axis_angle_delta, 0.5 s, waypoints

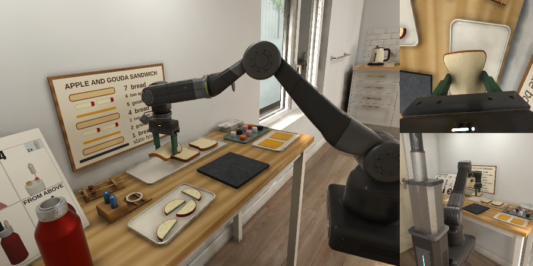R 746 63 927, 0 2 -100, 99 -11 0, 71. Base. Camera 247 775 1294, 42 -85 -34, -91 -42 -7

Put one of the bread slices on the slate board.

position: -12.3 -3.1 -0.8; rotation: -0.01 0.01 1.00 36.8; gripper: 7.1
base: 0.0 0.0 0.0
